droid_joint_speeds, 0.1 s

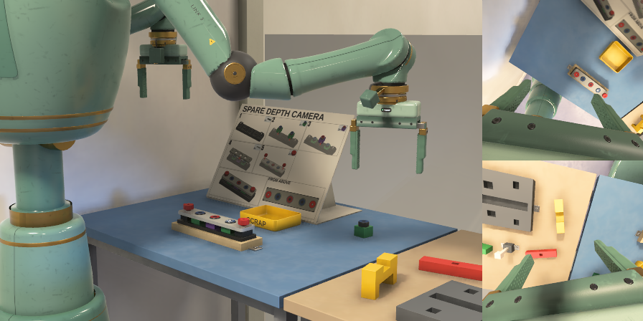R joints 4 29 64 76 143 130 69, 170 -677 235, 0 0 -100, 0 100 0, 110. L joints 44 -12 -51 76 86 -145 115, 405 -75 331, 0 0 -100, 0 -100 0, 110. Torso joints 563. Base. Camera -1169 -937 496, 91 38 -18, 38 -92 -1

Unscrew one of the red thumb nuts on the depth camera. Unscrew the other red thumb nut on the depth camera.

[0.00, 0.00, -0.01, 0.00, -0.01, 0.01, 0.00, 0.00, 0.01, -0.01, 0.00, -0.03, -0.02, 0.02, -0.03, 0.00, 0.000, -0.058, -0.137, 0.00]
